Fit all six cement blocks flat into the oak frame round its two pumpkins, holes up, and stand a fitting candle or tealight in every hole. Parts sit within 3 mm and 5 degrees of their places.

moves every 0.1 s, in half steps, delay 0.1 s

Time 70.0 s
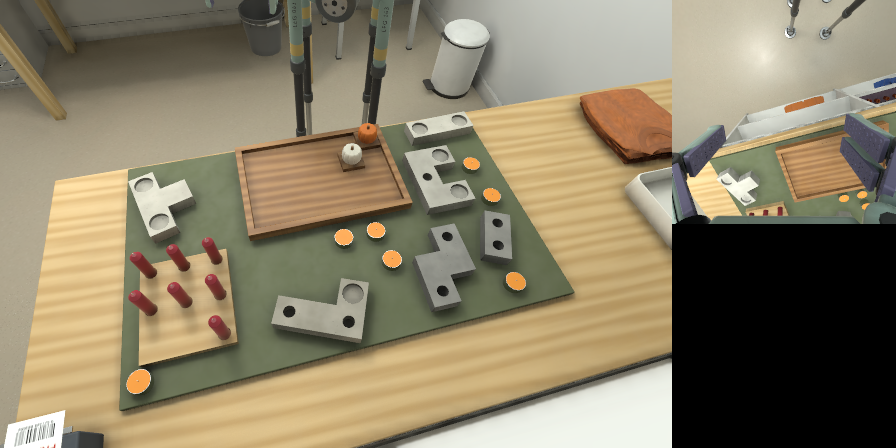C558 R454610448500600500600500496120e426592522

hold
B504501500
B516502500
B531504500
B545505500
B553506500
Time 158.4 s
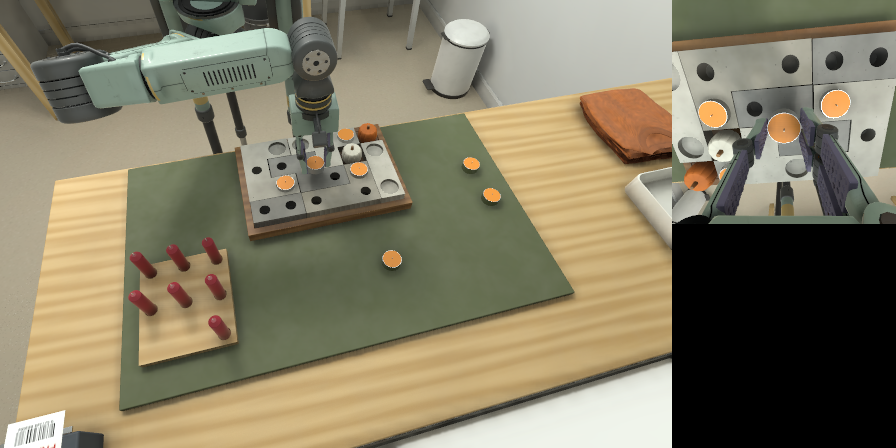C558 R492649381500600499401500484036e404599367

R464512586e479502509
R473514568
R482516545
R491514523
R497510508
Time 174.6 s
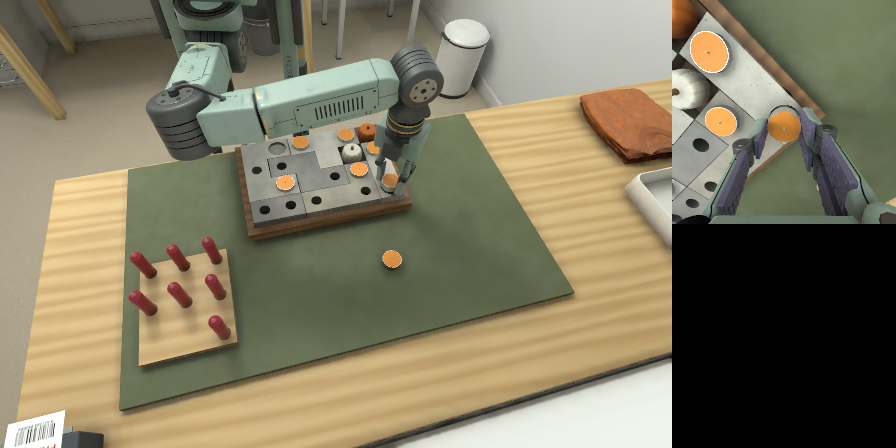C558 R533654371500600500586500449036e445607358

hold
R502500500
R502500500500500502500
R502502500
R502506500
R500508500
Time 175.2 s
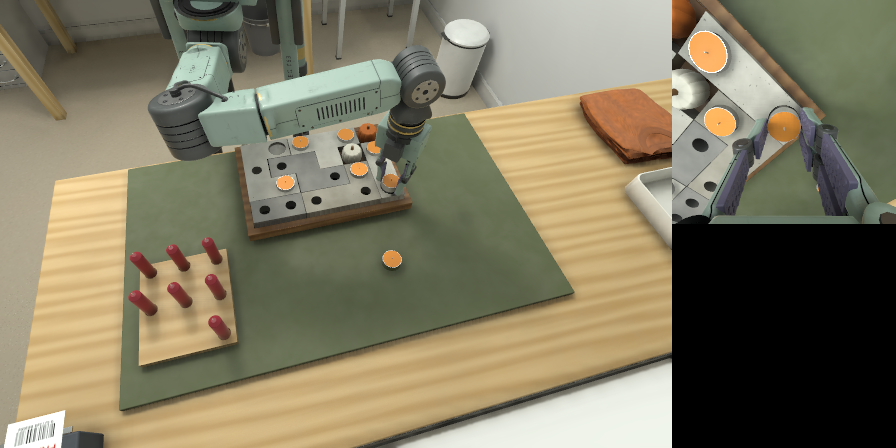C558 R534654370499600500586501449036e446607358

R500508500
R500508500
R500510500
R500508500
hold
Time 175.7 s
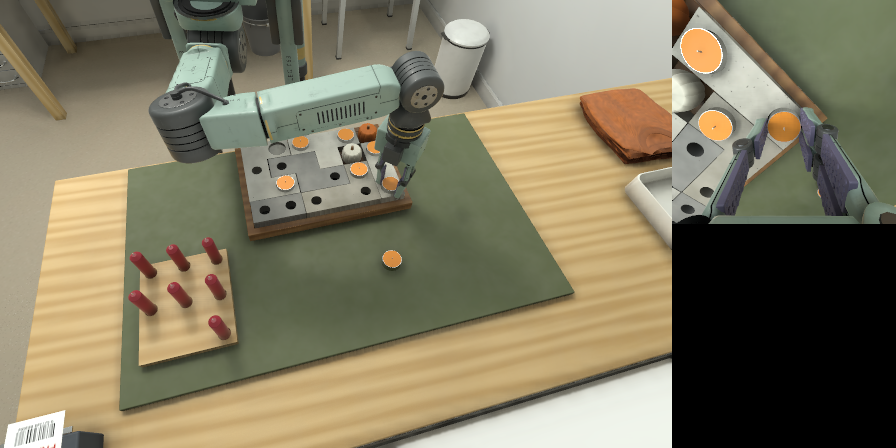C558 R534657370499600500586501449036e445608358

hold
R500500500500500500510
R500500500500500500507
hold
hold
hold
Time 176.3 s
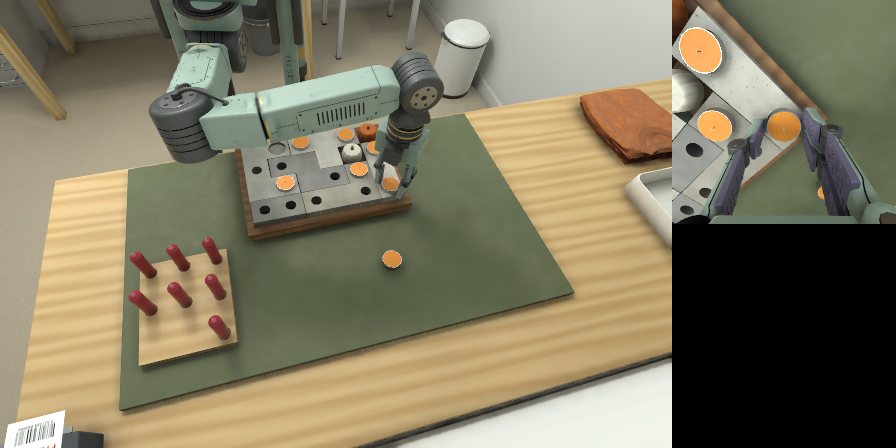C558 R534657370499600500586501449043e445608358

hold
R500486500
R499474496
R499468482500504500500
R499470462500508500507
R497482436500512500500
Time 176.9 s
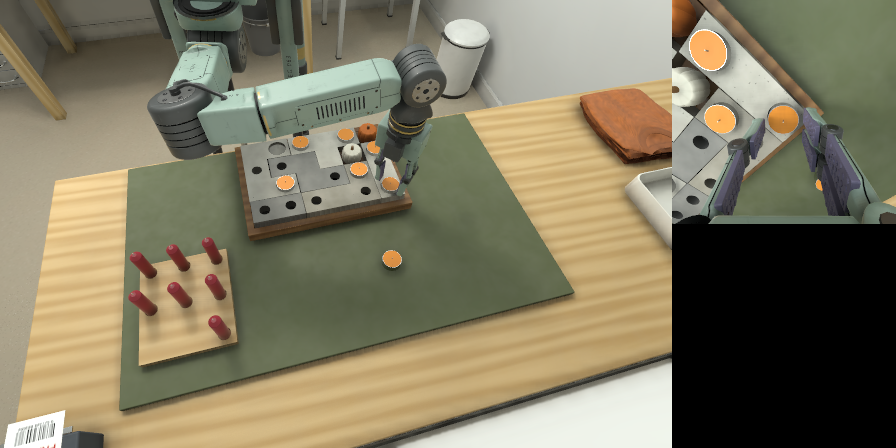C558 R534652369499600500586501448043e445606358

R498500413500516500500
R497518395500520500500
R498528389498520500500
R497532395498518498500
R498532413498516498500
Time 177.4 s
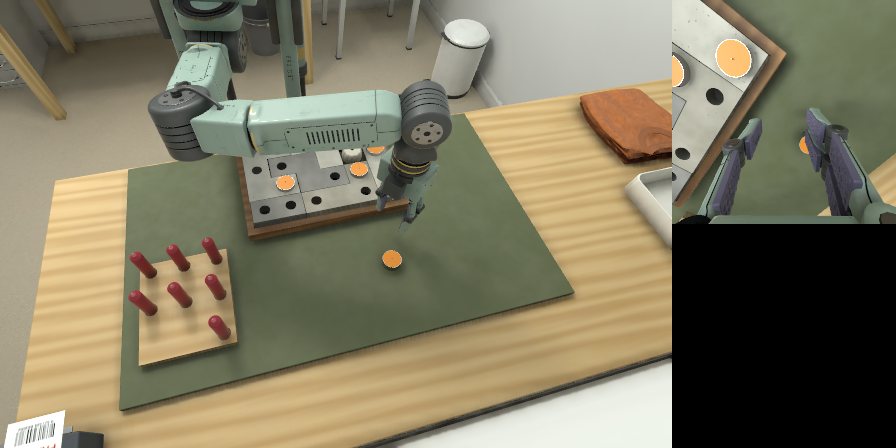C558 R533652348499600501578501437050e446608358

R498524442498512500500
R501516464498508500500
R502508484
hold
hold
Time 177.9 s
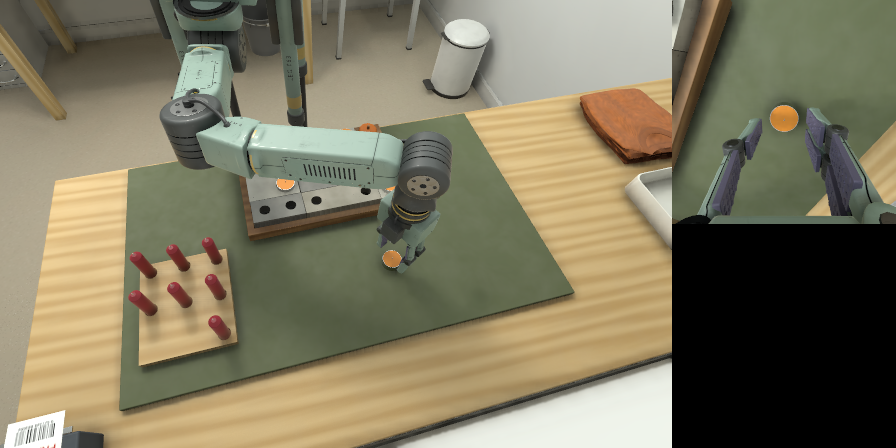C558 R533659330499600501570501428050e448611357

hold
R500508500
R500518500
R500524500
R500524502
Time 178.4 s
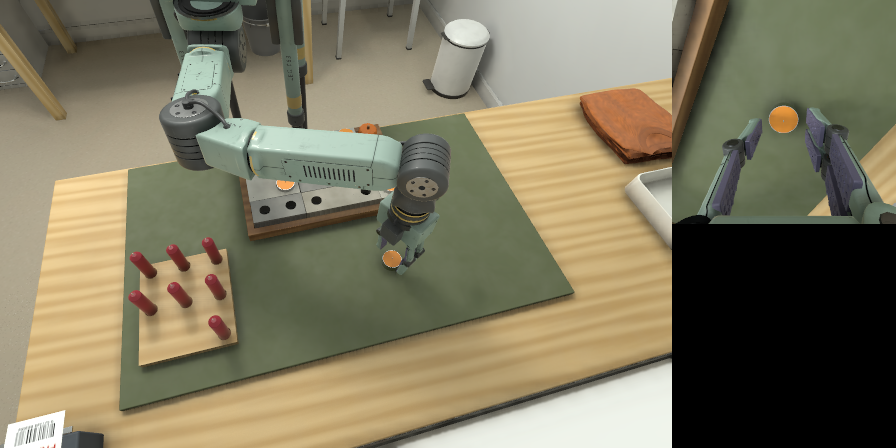C558 R533660330500600500570500429050e448612357

R500520502
R500514500500500500484
R500508498
R500504500
R500502500
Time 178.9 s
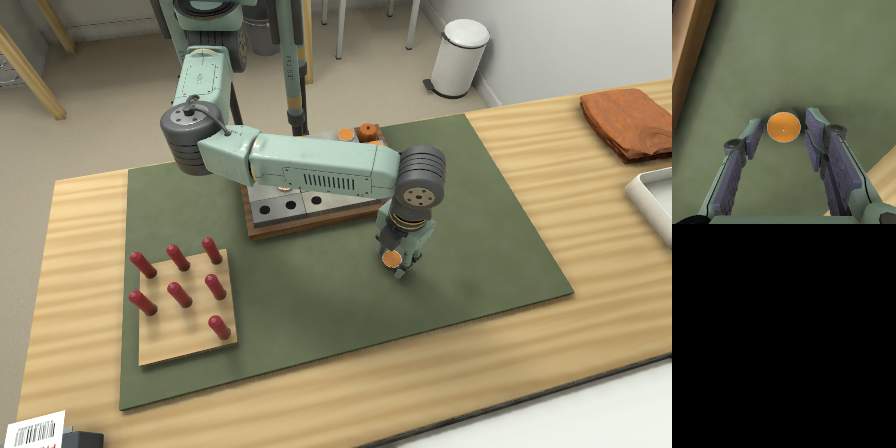C558 R533665330500600500570500429046e447614357

hold
R500500500500500500496
hold
hold
hold
R498492500
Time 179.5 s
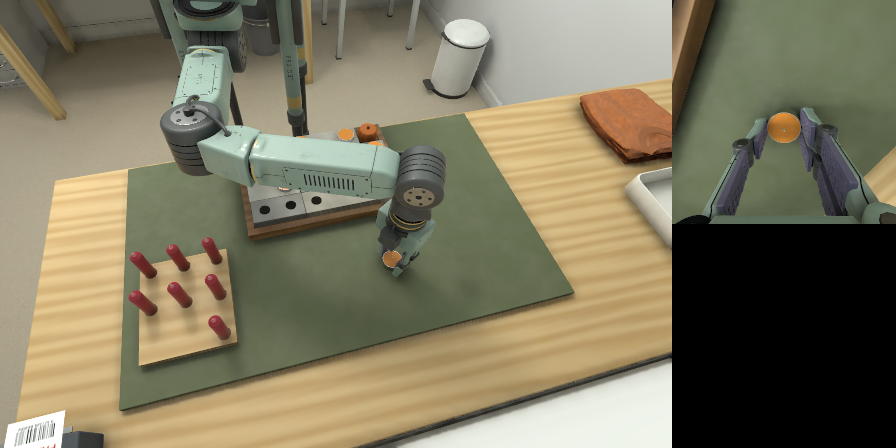C558 R533665330500600500570500428036e447614357

R496480503
R488462514
R474448528
R454442549
R439446567
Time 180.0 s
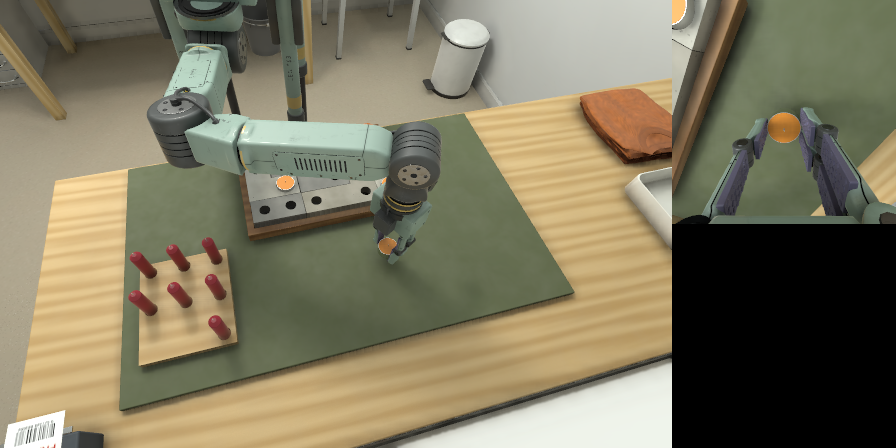C558 R529656335500600500570500428036e444610357

R425462581
R416480591
R412492593
R413498595
R413500595
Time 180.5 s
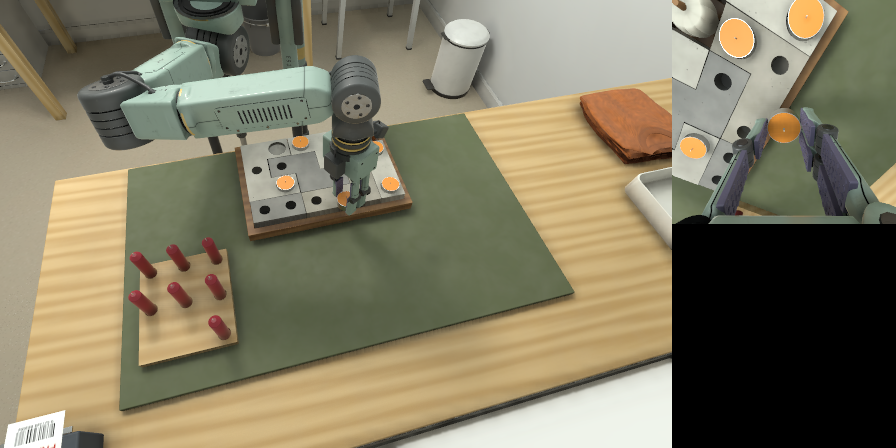C558 R507649357500600499570499429036e421604360

R413500595
R413500595
R414502595
R418502590e430512532
R423500584
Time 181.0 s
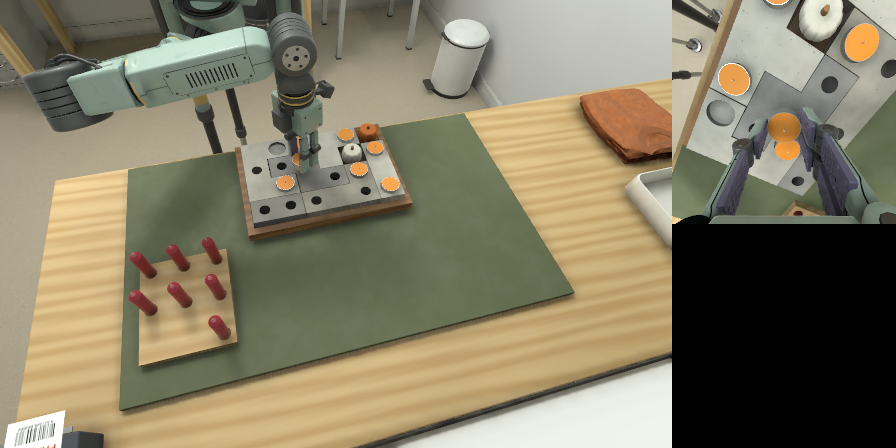C558 R484649383500600499570499429036e398604368

R439502567
R458504546
R476512528
R490520514
R497522505
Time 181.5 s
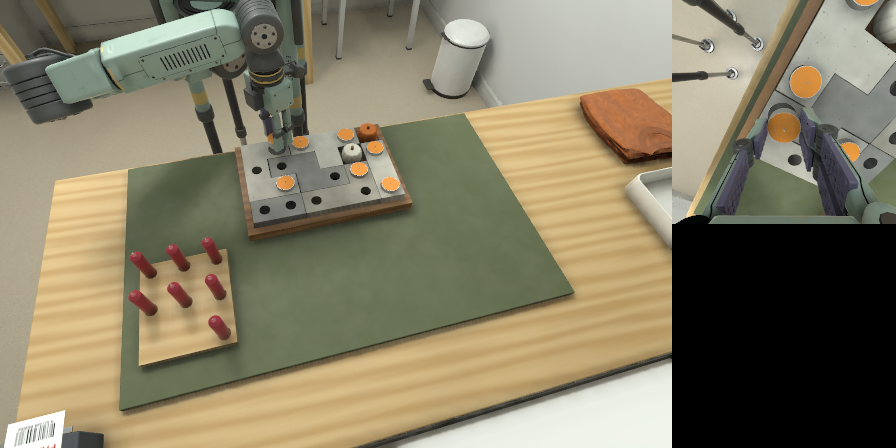C558 R471651396500600500570500429036e385607375

R500516500
R500508500
hold
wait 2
R500500498
hold
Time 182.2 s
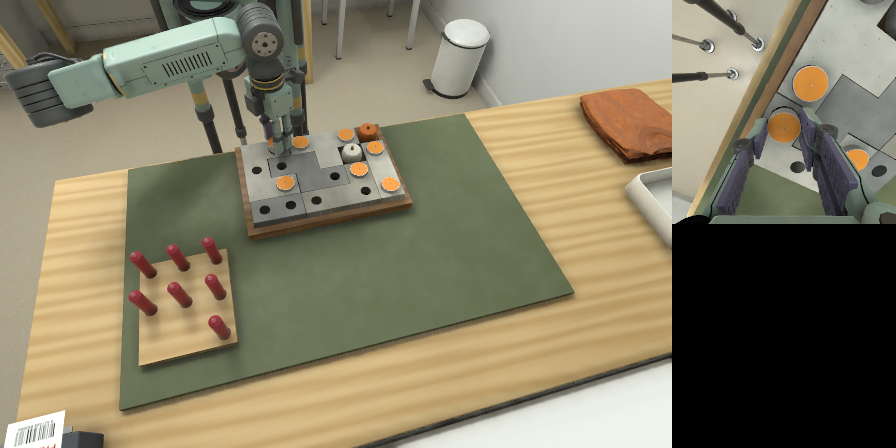C558 R471654397500600500570500428036e385608375

R500502498502500500500
R500506500
R500508500
R500508500
R500508500
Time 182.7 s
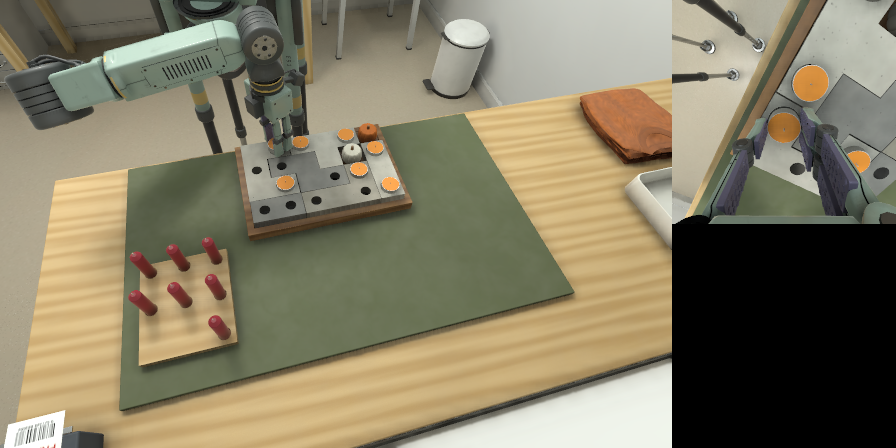C558 R471655396500600501570501429036e384609374

R500510500
hold
R500502500
hold
hold
R500500500500500500510
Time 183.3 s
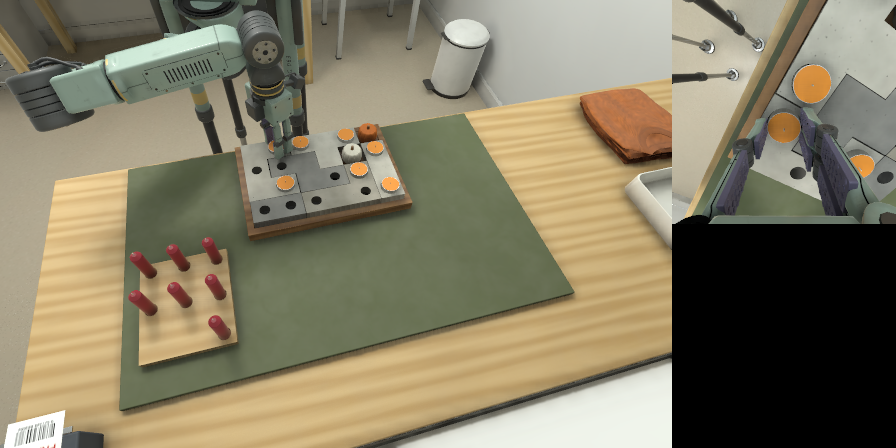C558 R471657396500600501570501429036e384610374

R500500500500500500507
hold
hold
hold
hold
R500492500
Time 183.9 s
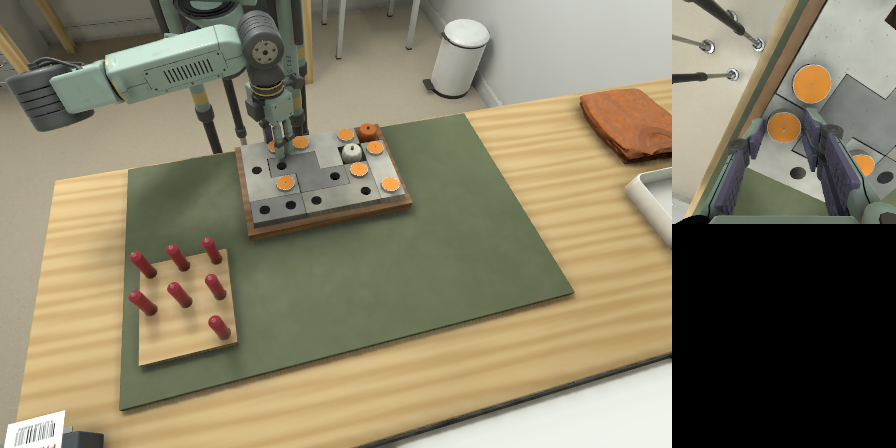C558 R471657396500600501570501429043e384610374

R500478500
R499460496
R497446490
R490442475e488474518
R483442454500500500489e475466534
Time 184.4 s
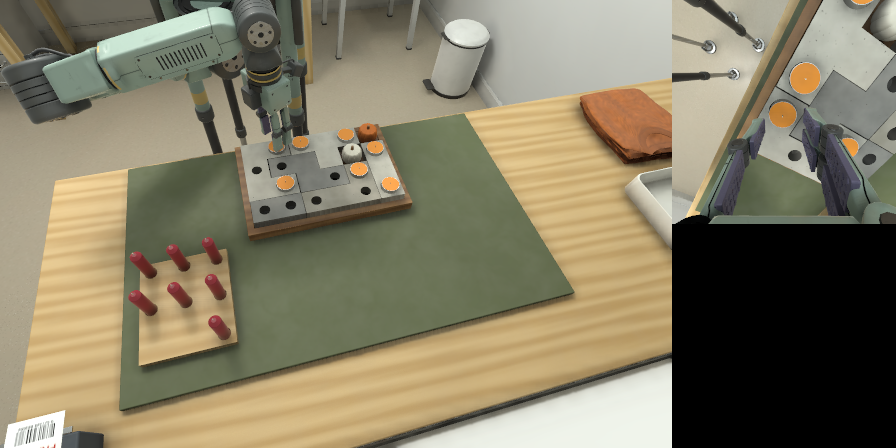C558 R470647395500600501570501429043e384607375

R474456429e469480535
R464472406e465484539
R458488391e468494533
R455498383498500500500e474488532
R457504383e484494518
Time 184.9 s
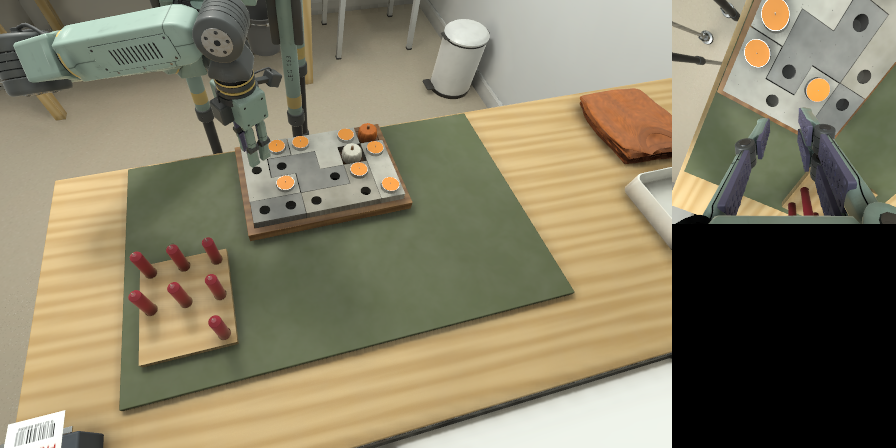C558 R463638374500600502570501428032e377602384

R455506381e494508503
R455508383e501516492
R458510387e508492497
R464510400e510484497
R470508419
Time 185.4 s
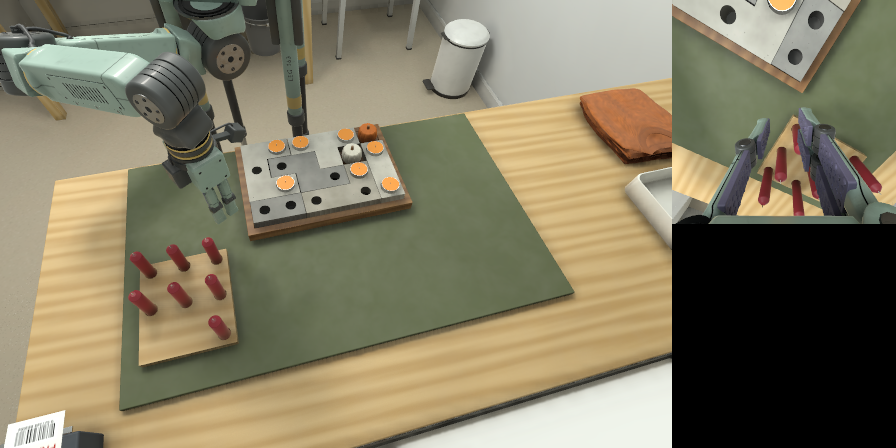C558 R450640340500600502570501428032e375602386

R480508442496500501500
R489506465
R496502484
hold
hold
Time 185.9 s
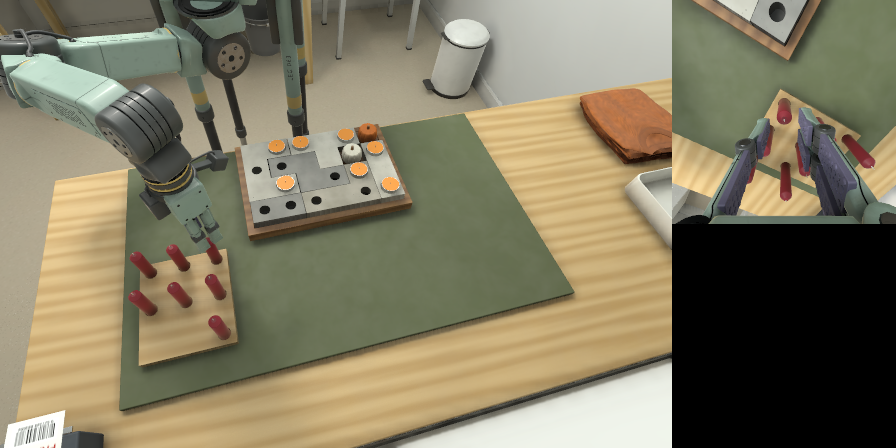C558 R446641329500600500570500428032e377602383

hold
R500510500
R502522500
R502534500
R500540500
R500540500
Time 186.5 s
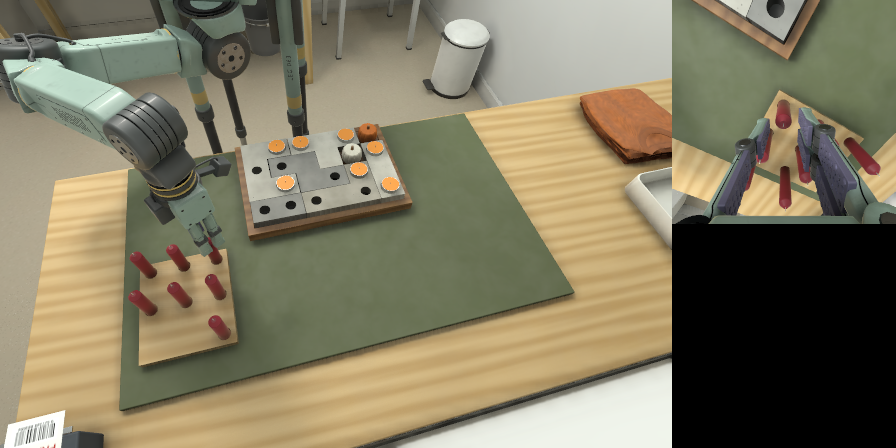C558 R446646329500600500570500428032e377604383

R500534500
R500526500
R500518500500500500484
R500510500
R500506500
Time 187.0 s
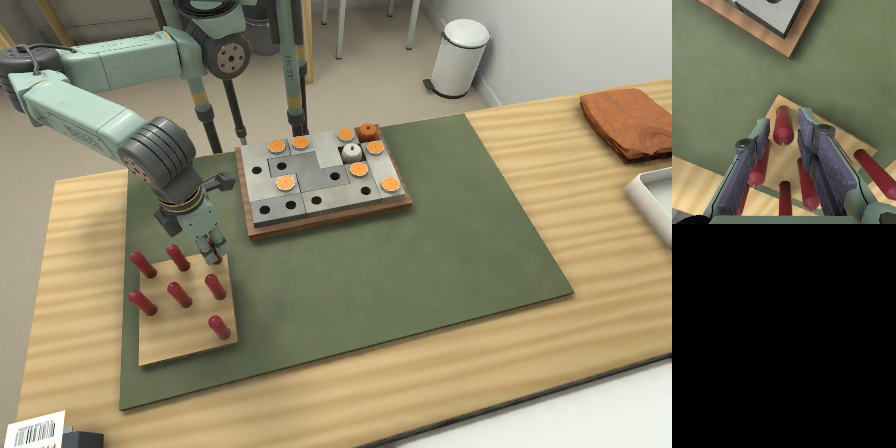C558 R446654329500600500570500428032e375608383

hold
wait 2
R500500500500500500496
hold
hold
R500490500
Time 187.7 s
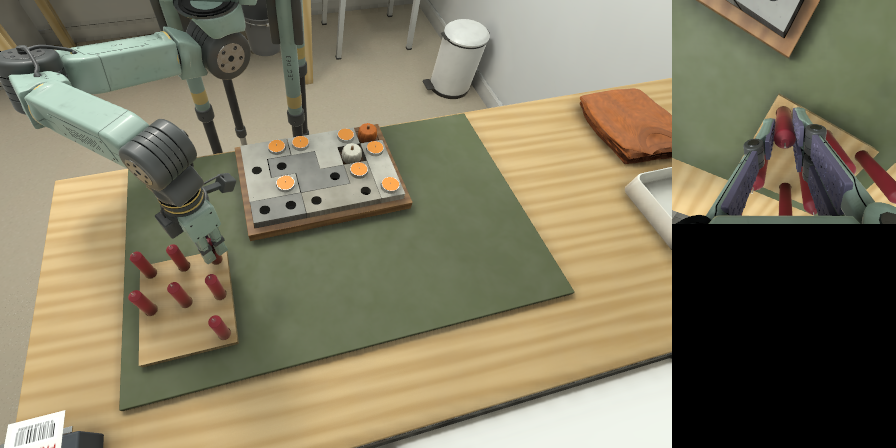C558 R446655329500600500570500428019e375609383

R500478500
R500462500
R502448502
R511442508
R521444517
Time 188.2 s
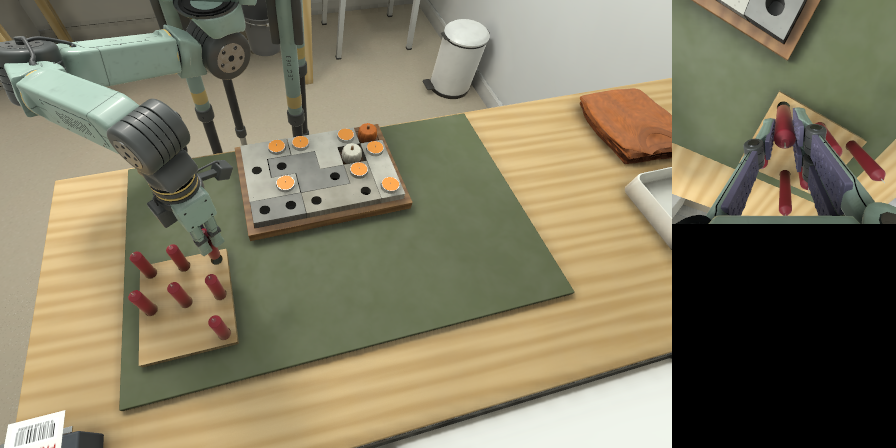C558 R447645329500600500570500428019e376605383

R541460535
R562478550
R582490565
R594496576
R601500583
